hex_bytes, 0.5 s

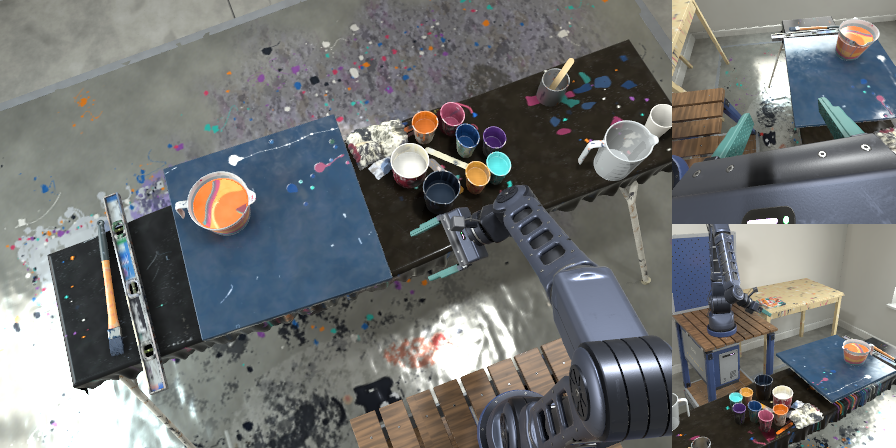R 68 1280 403, -78 60 -18, -34 -17 92, 91. Camera 1655, -9 93 35, 100 10 0

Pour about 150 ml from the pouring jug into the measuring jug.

9CBA16D055A9534994412
